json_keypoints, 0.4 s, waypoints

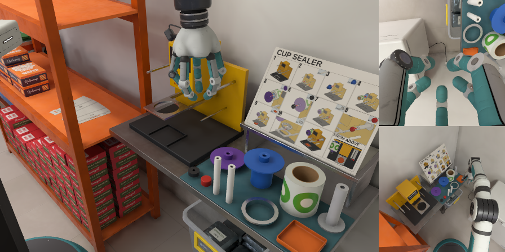R 755 -106 1274, 9 -7 -99, 98 -20 10, 37, tips 0 -29 146, 24 -8 145, 15 20 145, -15 20 145, -24 -8 145. Base. Camera 786 -805 1619, -7 84 -53, 100 8 0
{"arm": {"points": [744.2, -98.1, 1393.3, 726.7, -100.5, 1271.2, 782.5, -111.8, 1276.8], "thumb": [0.0, -29.5, 146.0], "index": [24.3, -8.0, 145.4], "middle": [14.8, 20.4, 145.4], "ring": [-14.8, 20.3, 145.4], "little": [-24.2, -8.0, 145.4]}, "base": [0.0, 0.0, 0.000]}

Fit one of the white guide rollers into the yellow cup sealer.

{"arm": {"points": [744.4, -99.4, 1392.8, 724.5, -100.6, 1270.5, 784.9, -112.7, 1276.5], "thumb": [0.0, -29.5, 147.0], "index": [27.3, -9.0, 146.4], "middle": [16.8, 23.4, 146.4], "ring": [-16.8, 23.3, 146.4], "little": [-27.2, -9.0, 146.4]}, "base": [7.0, -50.1, 0.095]}
